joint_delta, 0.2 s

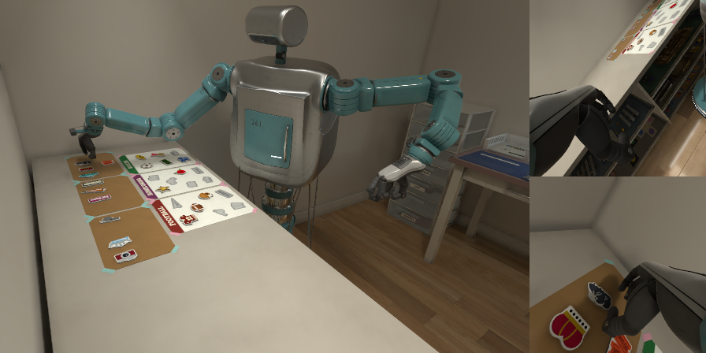R joints 33 36 18 76 -12 -100 69, 431 -651 24, 0 0 -100, -23 -97 0, 21, tips 16 22 106, 17 72 108, 6 44 74. L joints 79 125 -87 124 125 -48 -59, 273 459 132, 0 0 -100, -77 64 0, 28, tips 16 -17 107, 16 -76 107, 6 -44 75. Torso joints 260. Base. Camera 1115 546 535, -80 -44 -41, -51 86 7

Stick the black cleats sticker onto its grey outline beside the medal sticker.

R513497494478494509508501t500500500i500500500m500500500 L500500500500500500500501t500500499i500500500m500500500 B500500500
